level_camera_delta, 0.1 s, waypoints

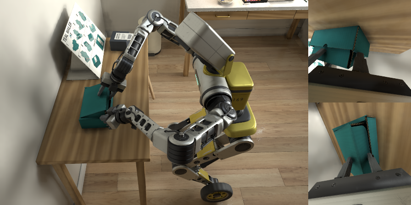R -241 884 867, -53 85 -4, 84 53 5, 46. L -235 903 739, -74 56 38, -45 0 -89, 0. Base. Camera 985, 0 73 68, 100 0 0

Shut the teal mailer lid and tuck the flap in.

R512507501500501500499 L501508499499498498501 B500500500
